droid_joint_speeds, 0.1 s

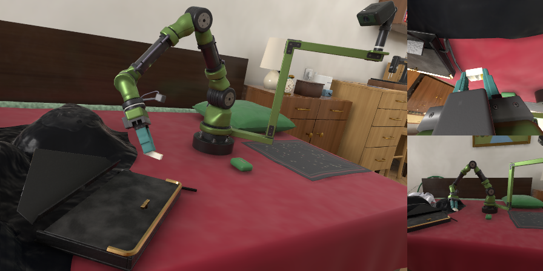R joints 29 30 -11 111 22 72 -15, 346 -127 70, 16 53 -83, -92 -21 -32, 35. Camera 1112 214 382, -93 -22 -28, -27 95 15

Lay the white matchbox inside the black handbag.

[0.52, 0.68, 0.00, -0.88, 0.07, 0.87, 0.56, 0.65]
